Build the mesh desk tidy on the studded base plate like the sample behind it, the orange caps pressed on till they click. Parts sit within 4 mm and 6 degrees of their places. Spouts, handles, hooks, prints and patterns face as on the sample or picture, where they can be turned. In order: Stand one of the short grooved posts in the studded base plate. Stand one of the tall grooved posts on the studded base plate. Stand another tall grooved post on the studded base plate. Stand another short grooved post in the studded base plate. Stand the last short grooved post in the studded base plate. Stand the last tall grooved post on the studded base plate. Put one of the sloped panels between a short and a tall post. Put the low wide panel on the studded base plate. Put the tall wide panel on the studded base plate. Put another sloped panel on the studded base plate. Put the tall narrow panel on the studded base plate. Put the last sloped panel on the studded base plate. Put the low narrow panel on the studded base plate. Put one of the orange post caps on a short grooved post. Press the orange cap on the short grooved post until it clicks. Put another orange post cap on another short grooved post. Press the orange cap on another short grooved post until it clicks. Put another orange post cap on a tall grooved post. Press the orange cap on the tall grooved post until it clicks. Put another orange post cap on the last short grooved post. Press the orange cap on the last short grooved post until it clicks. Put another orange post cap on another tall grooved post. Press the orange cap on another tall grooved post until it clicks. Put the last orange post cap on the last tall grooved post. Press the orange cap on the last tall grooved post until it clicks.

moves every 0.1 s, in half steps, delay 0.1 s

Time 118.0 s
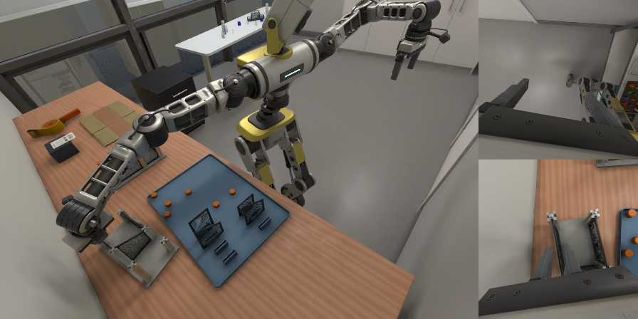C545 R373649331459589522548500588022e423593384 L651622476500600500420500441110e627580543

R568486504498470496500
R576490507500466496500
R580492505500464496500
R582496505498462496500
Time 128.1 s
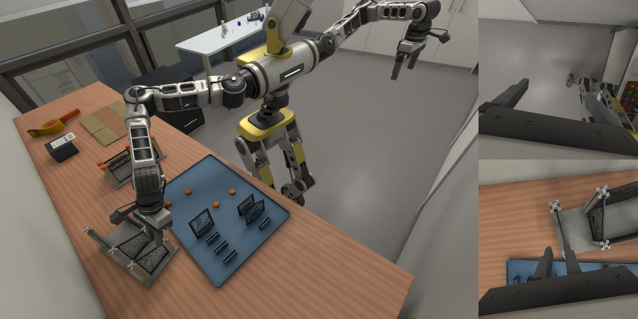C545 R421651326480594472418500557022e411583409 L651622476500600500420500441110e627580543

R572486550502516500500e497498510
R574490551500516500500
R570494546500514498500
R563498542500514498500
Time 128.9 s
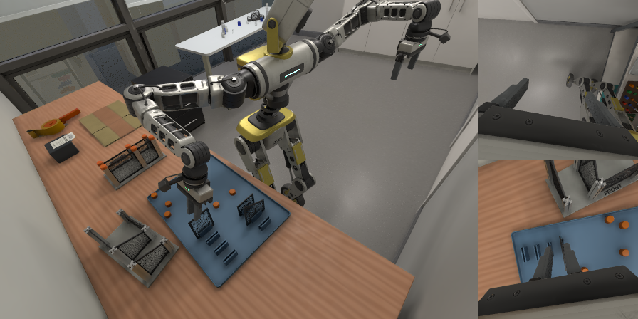C545 R447648344475594476430499571022e412582408 L651622476500600500420500441110e627580543

hold
R502502500500500500500
hold
R500500500
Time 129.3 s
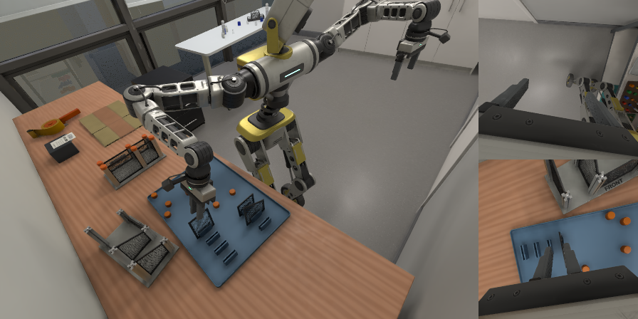C545 R448649345475594476430500572022e412582408 L651622476500600500420500441110e627580543

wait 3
R498504502500502500500
R495510506
R495520508500502500500
R497530506500502500500
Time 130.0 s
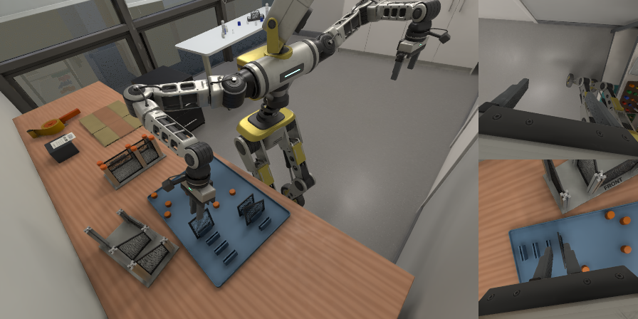C545 R447651345475594477431500572022e412582408 L651622476500600500420500441110e627580543

R498538502
R498538500
R500528500
R502518502
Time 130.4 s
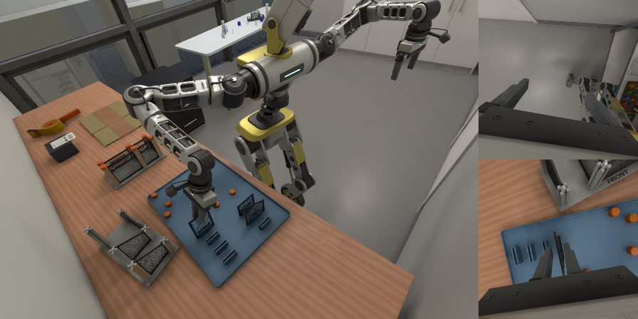C545 R447659346475594477432500573022e412582407 L651622476500600500420500441110e627580543

R500508500
hold
R500500500
R500500500500500500478
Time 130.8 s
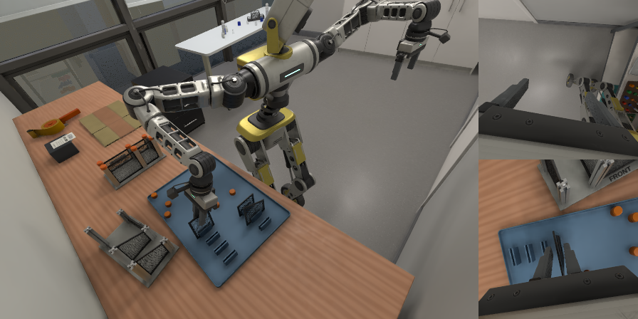C545 R447660346475594477432500573022e413582406 L651622476500600500420500441110e627580543

hold
R500500500
hold
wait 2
R500462500e492504517
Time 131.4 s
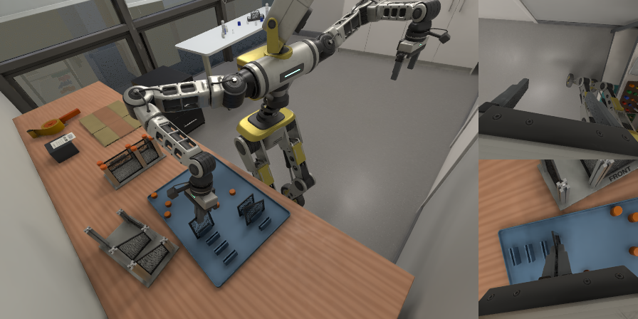C545 R447660346475594477432500573002e413582406 L651622476500600500420500441110e627580543

R498426500500502500500
R490424495500508500500
R481442488500514500500
R468454479500522500500
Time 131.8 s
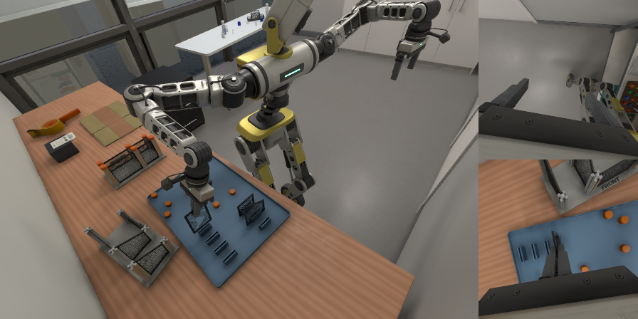C545 R446649346474594477433500575002e411582409 L651622476500600500420500441110e627580543

R456460476500530500500
R450466474500534500500
R450472472500536500500
R450476470500536502500
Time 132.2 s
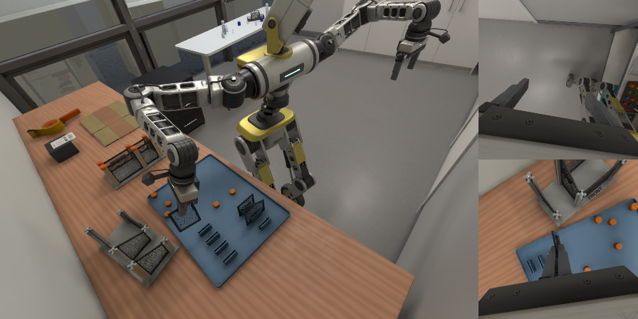C545 R438640341471594483450500586002e412582409 L651622476500600500420500441110e627580543

R448476469500536502500
R448478471500536500500
R450480472498536500500
R450482472498536502500e508518473
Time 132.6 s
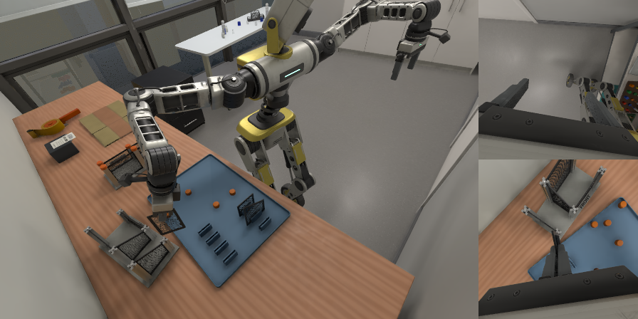C545 R427635335467594492475499597002e413583404 L651622476500600500420500441110e627580543

R450484472500536502500e511520469
R450486472500536500500e515510463
R450486472500536500500e517510461
R450486470500536502500
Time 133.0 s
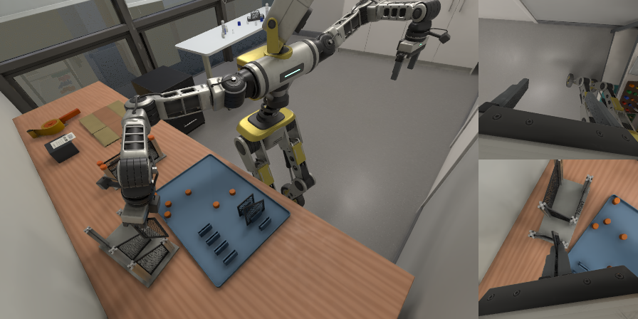C545 R416631329466594501502500600002e415586397 L651622476500600500420500441110e627580543

R450486470500536502500
R450490472500534502500
R452492472498534502500
R456494474498532502500
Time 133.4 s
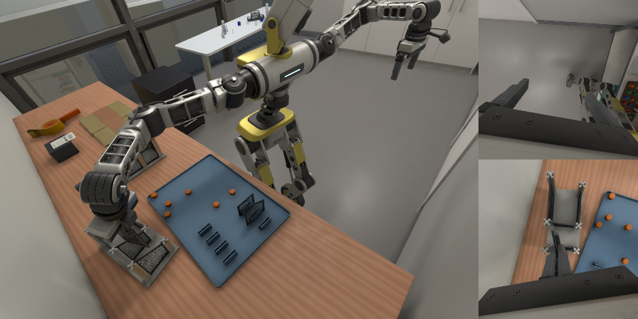C545 R405628322468594510528499596002e421590388 L651622476500600500420500441110e627580543

R462496477500528502500
R470500481500522502500
R479502486500516502500
R487504493500510502500
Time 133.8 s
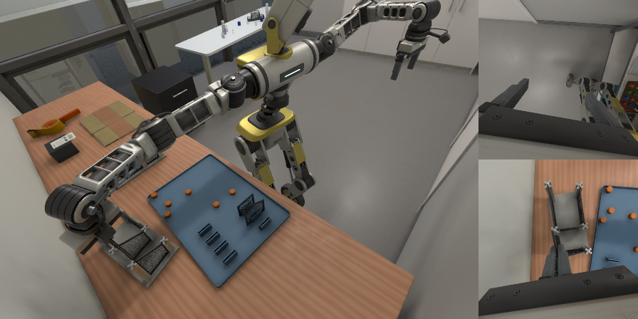C545 R397628318471594517548499588002e430594376 L651622476500600500420500441110e627580543

R492504495
R496502498
hold
R500500500
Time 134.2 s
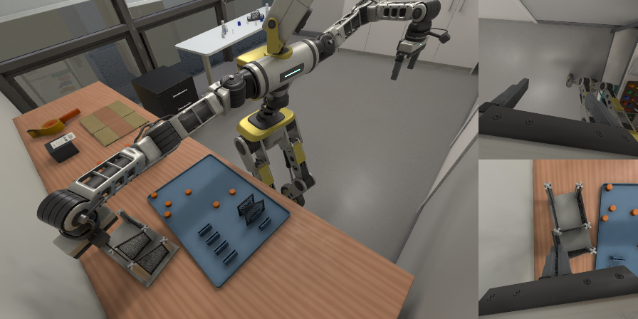C545 R395629316471594518552500586002e433594373 L651622476500600500420500441110e627580543

hold
hold
R498506500
R498510500498500498500
R498510500
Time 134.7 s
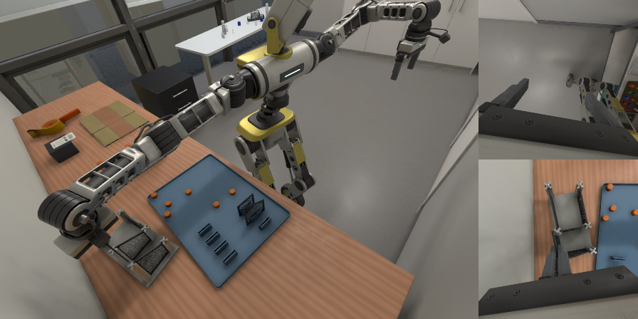C545 R395629316470594518552500586002e433594373 L651622476500600500420500441110e627580543

R500508500
R500510500
R500510500
R500512500
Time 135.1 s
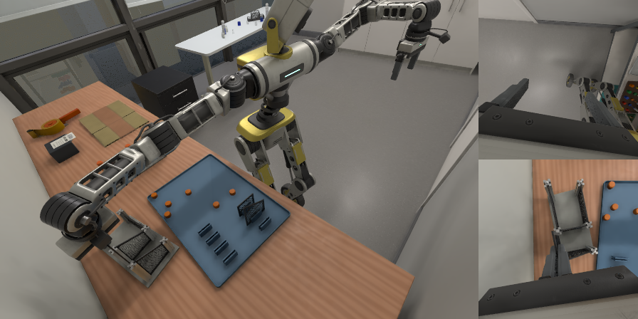C545 R395632316471594517552500586002e432595374 L651622476500600500420500441110e627580543

R500514500
hold
hold
R500500500
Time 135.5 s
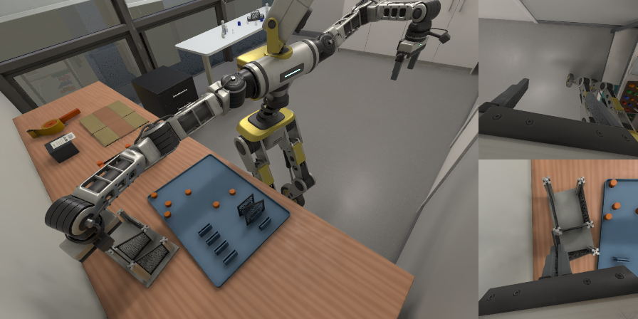C545 R395634316471594517552500586002e432595375 L651622476500600500420500441110e627580543

hold
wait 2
R500518500
R500538500
R500560500
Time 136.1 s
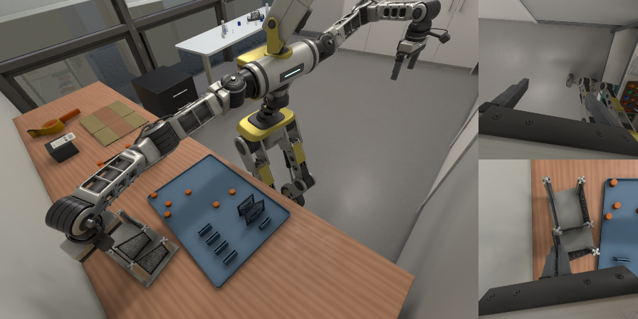C545 R395635316471594517552500586002e432596375 L651622476500600500420500441110e627580543

R500572500
R500578500
R500576500
R500560500
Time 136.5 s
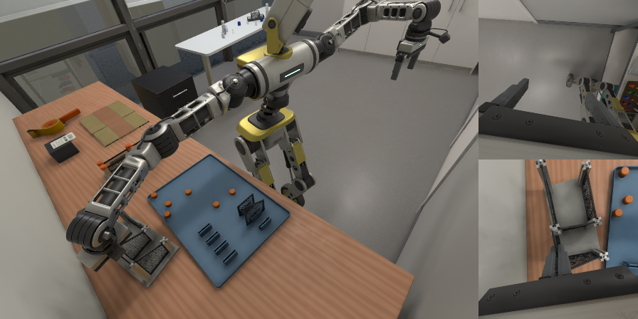C545 R395650316471594517552500586002e430598376 L651622476500600500420500441110e627580543

R500538500
R500520500
R500508500
hold
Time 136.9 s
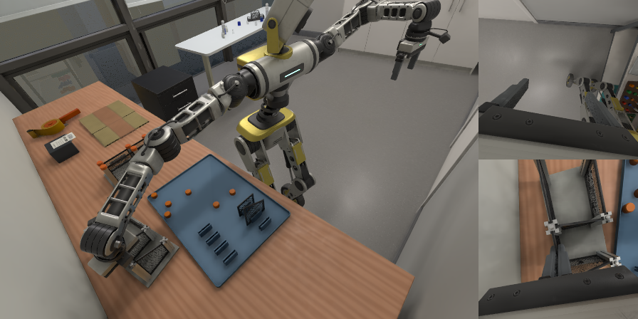C545 R395659316471594517552500586002e431601376 L651622476500600500420500441110e627580543

hold
R500506500500500500520
hold
hold
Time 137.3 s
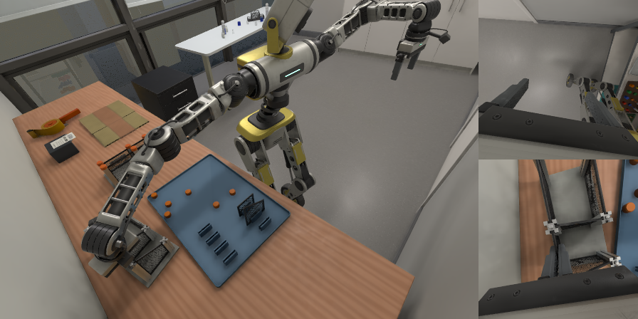C545 R395659316471594517552501585019e431601376 L651622476500600500420500441110e627580543

hold
R500480500
R500448500
R510436505500496500500
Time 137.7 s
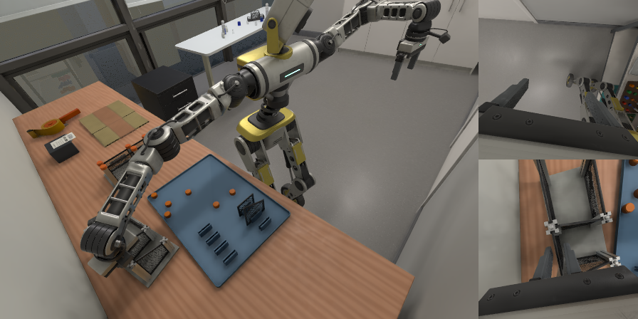C545 R395657316471594517552500585022e431601376 L651622476500600500420500441110e627580543

R529450513500488500500
R550470520500480500500
R572482530500472500500
R585488538502468500500
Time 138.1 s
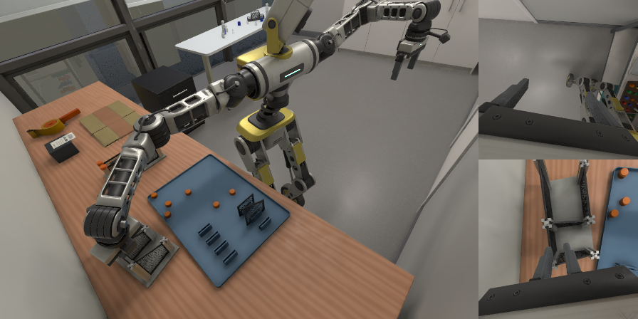C545 R403647319469594513542501591022e424593383 L650622476500600500420500441110e627580543

R593492540502466498500e476462540
R595494540500464498500e481472536
R595496540500464498500
R595498540502464498500
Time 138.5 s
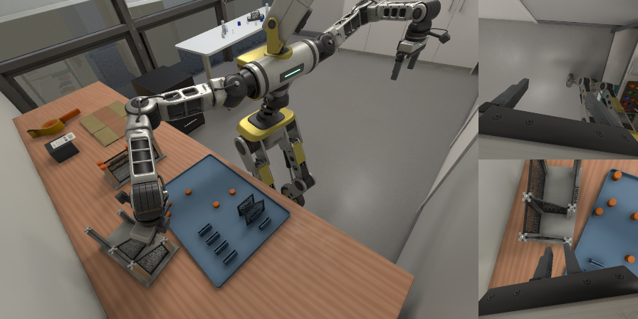C545 R422645328466594505517501598022e419584392 L651622476500600500420500441110e627580543

R597500539500462498500
R597502539500462500500
R595502538500464500500
R597504539500464498500
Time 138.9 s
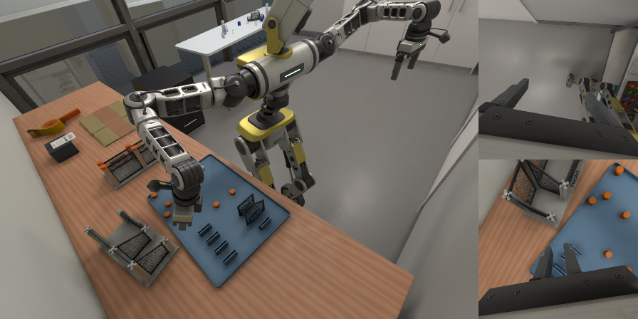C545 R442645336466594496490501599022e418581395 L651622476500600500420500441110e627580543

R597504539502464498500
R595506538502464500500
R595510538500464500500
R595512540500464500500
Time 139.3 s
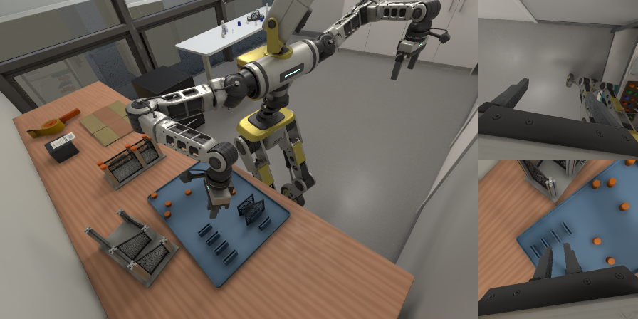C545 R463646345468594487464500593022e419585390 L651622476500600500420500441110e627580543

R597514541500464498500
R591516536500466498500
R580520531500470500500
R564522526500476500500
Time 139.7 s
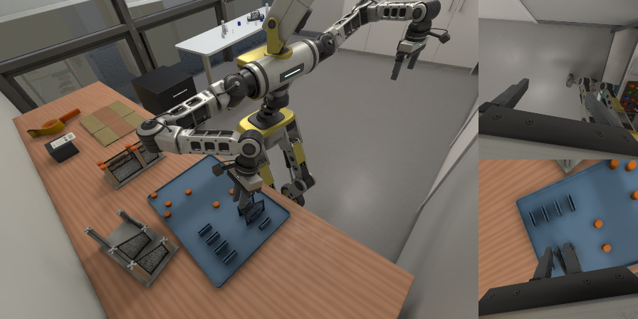C545 R483649353473594479441501581022e426595381 L651622476500600500420500441110e627580543

R546524520502482500500
R527522512502490500500
R512516505500494500500
R504510502
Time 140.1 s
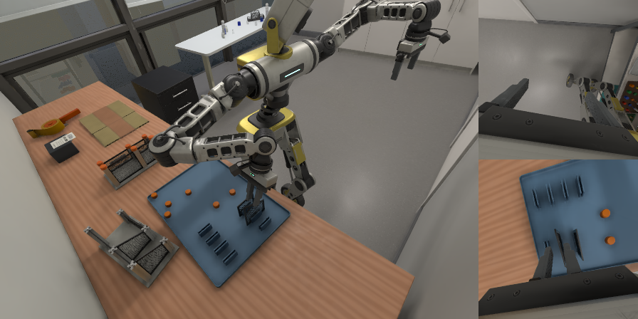C545 R492654356475594477432500574022e433605374 L651622476500600500420500441110e627580543

Re498496500
hold
hold
hold
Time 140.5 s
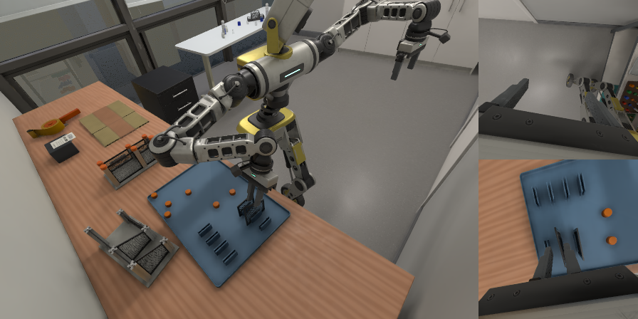C545 R492655357475594476432501573022e433605374 L651622476500600500420500441110e627580543

hold
R500514500
R500530500502498500500
R500540500
R500542500
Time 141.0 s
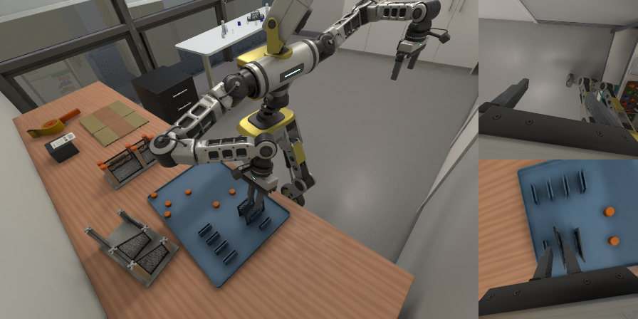C545 R492659357475594477431500572022e433605374 L651622476500600500420500441110e627580543

R500534500
R500522500
hold
hold
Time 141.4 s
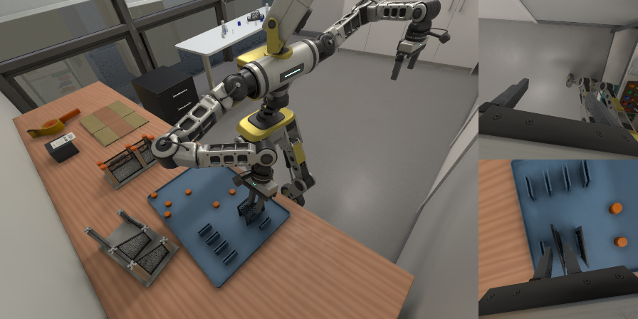C545 R492665357475594477431500572022e434607375 L651622476500600500420500441110e627580543

R500500500
R500500500500500500478
hold
hold
hold
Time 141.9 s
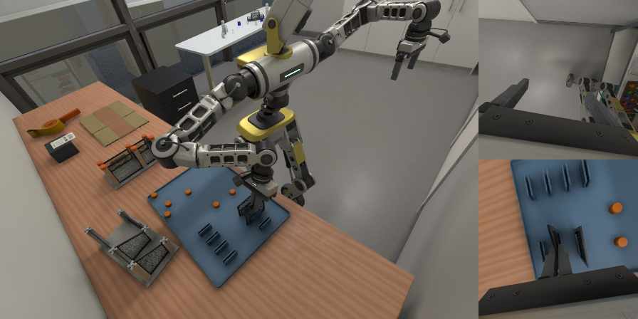C545 R492665357475594477431500572002e434607375 L651622476500600500420500441110e627580543

hold
hold
R502462498
R498428498
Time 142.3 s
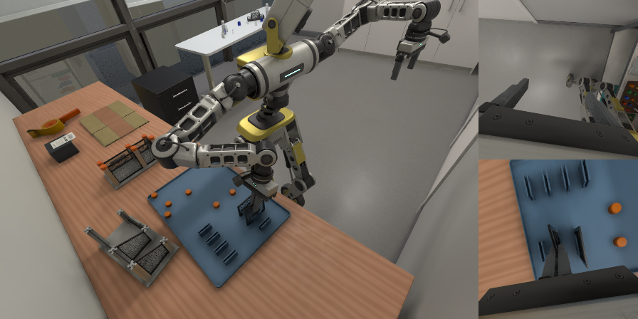C545 R492665357475594477431499573002e434607375 L650622476500600500420500441110e627580543

R484426499498498500500
R462444499498496500500
R438456497500496500500
R418462495500496500500
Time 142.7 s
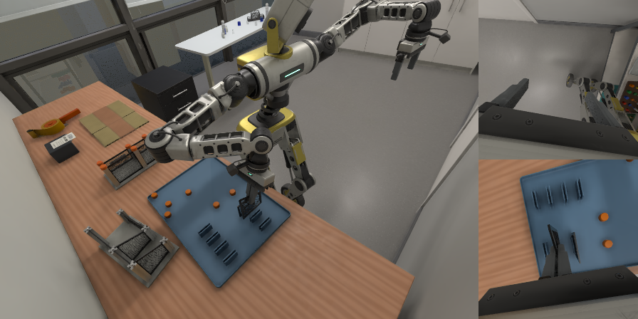C545 R488652356476594476430500571002e430600377 L651622476500600500420500441110e627580543

R406464496500496500500e437398599
R400468495500494500500
R396472495500494500500
R394474495500494500500
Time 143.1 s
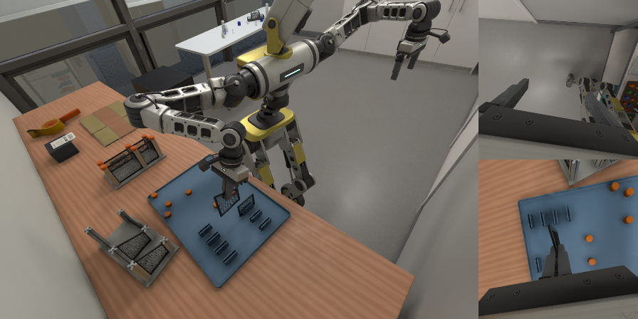C545 R469644355477594475428500569002e417579397 L651622476500600500420500441110e627580543

R394474493500494500500
R394476493500494502500e492470596
R394478495500494502500
R396480495500494502500
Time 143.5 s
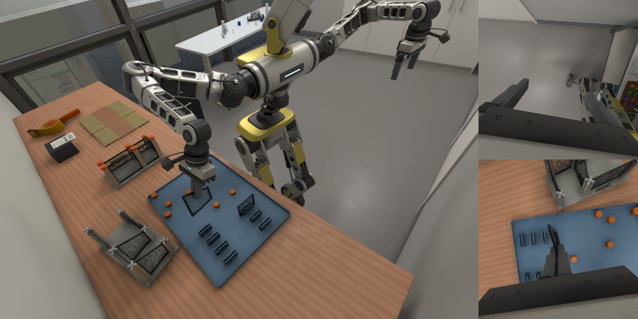C545 R446639354478594474425500566002e413568421 L651622476500600500420500441110e627580543

R394482493500494502500
R394484493500494500500
R394484495500494500500
R394484495500494502500e496516528
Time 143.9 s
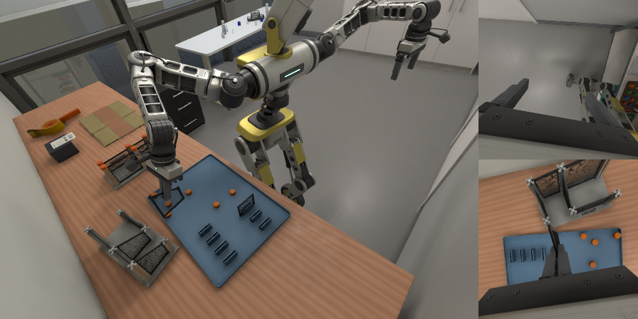C545 R424635353479594473422500562002e413566434 L651622476500600500420500441110e627580543

R394486495500494502500
R394488493500492500500
R394490493500492500500
R396492495500494502500
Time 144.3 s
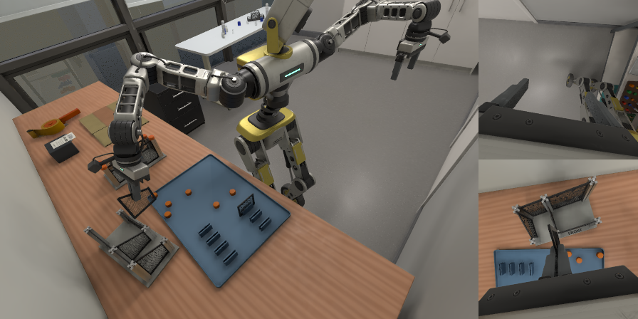C545 R401632352481594472419501559002e412569438 L651622476500600500420500441110e627580543

R394494495500494502500
R396496495500494502500e490528477
R404500494500494502500e490530471
R418506495e493526469
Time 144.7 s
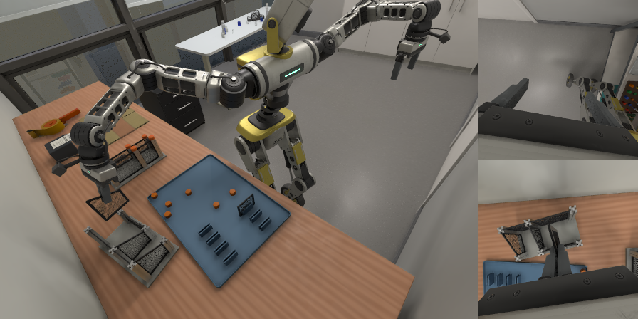C545 R378631351482594471416501555002e410574435 L651622476500600500420500441110e627580543

R436510496500496502500
R456512496
R474512498
R490510499500500500500
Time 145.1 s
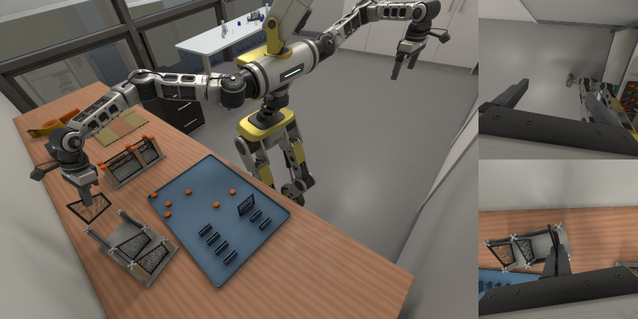C545 R364633350482594471415500552002e409579429 L651622476500600500420500441110e627580543

hold
R500502500
R500500500
hold
hold
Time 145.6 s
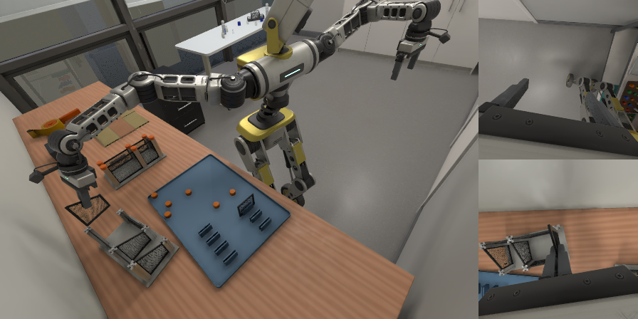C545 R363634350482594471415500552002e409580428 L651622476500600500420500441110e627580543

R500504500
R502508500502498500500
R502510500
R502510502500500500500
R500510500
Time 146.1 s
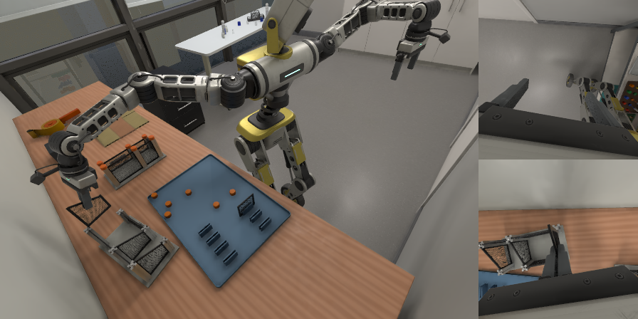C545 R363635350482594471414500551002e409580428 L651622476500600500420500441110e627580543

R500510500
R500512500
R500514500
hold
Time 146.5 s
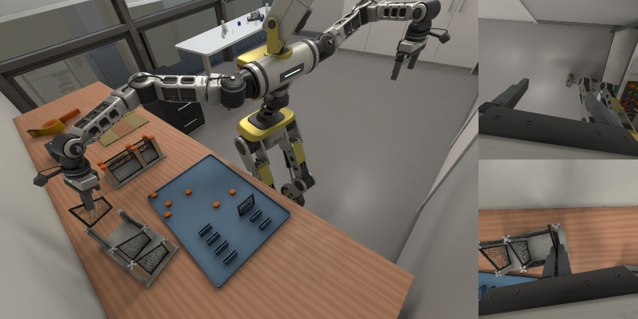C545 R363638350482594471414500552002e409581428 L651622476500600500420500441110e627580543

R500502500
hold
hold
R500518500
R500538500
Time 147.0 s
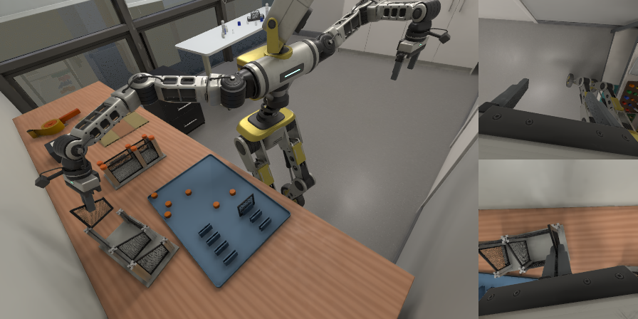C545 R363639350482594471414500552002e409581428 L651622476500600500420500441110e627580543

R500560500
R500574500
R502580500e495536490
R500576500e497534490
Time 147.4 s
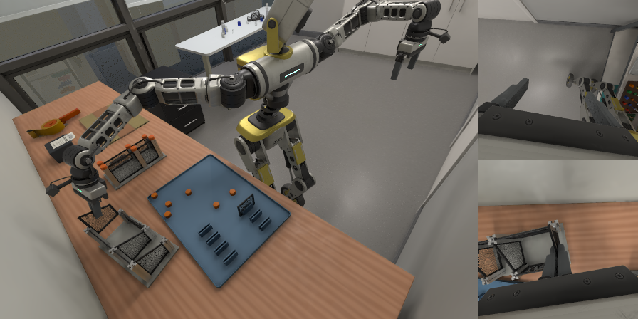C545 R363651350482594471414500552002e408585427 L651622476500600500420500441110e627580543

R500558500e499526492
R500538500
R500520502
hold
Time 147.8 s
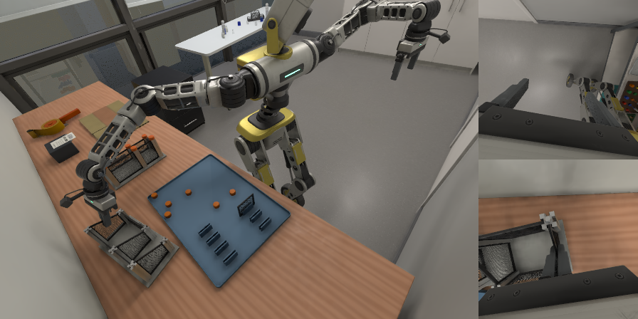C545 R363664350482594471414500552002e408591425 L651622476500600500420500441110e627580543

R500506500
hold
hold
R500506500500500500520
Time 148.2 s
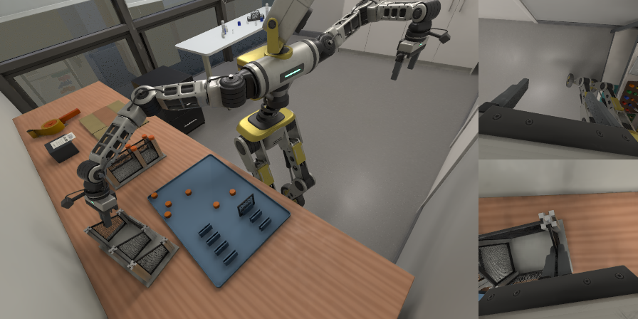C545 R363664350482594471414500552002e408591425 L651622476500600500420500441110e627580543

hold
R500502500
hold
R500478502
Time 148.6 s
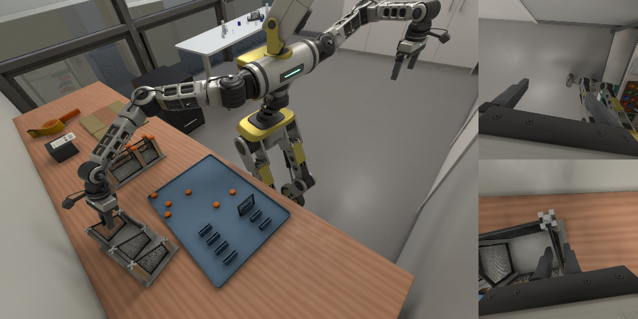C545 R363665350482594471414500552022e408592425 L651622476500600500420500441110e627580543

R500442500
R512430503
R536450505502502498500
R562474507506504497500e504470524
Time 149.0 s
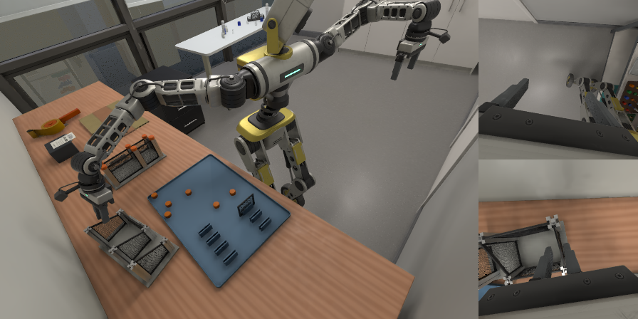C545 R365654350482594471415500552022e408587427 L651622476500600500420500441110e627580543

R582488509506506497500e504472524
R593494514507506495500e506470527
R601496515507506495500e506470519
R605498513508506495500e507470511
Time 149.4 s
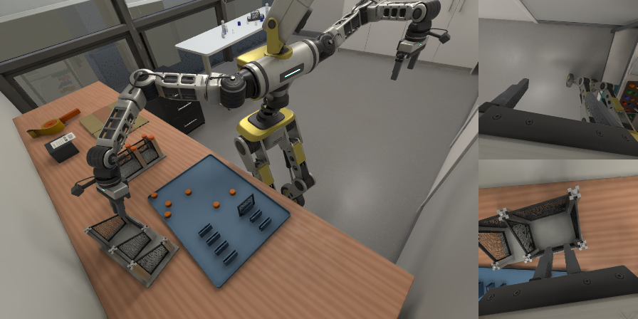C545 R383651353484596476417500555022e409580433 L651622476500600500420500441110e627580543

R607502515508506495500e506476505
R607504515507506493500
R607504515507508493500
R607504515509508493500
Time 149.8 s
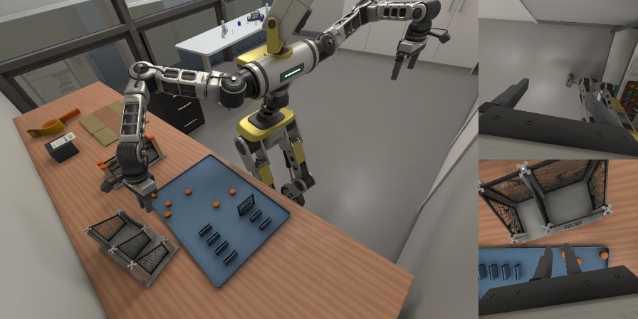C545 R406652356486597482419500559022e410575434 L651622476500600500420500441110e627580543

R607504513508506495500
R605506513507506495500e500500474
R607508515507506493500e499508468
R607508513507506493500e500508458
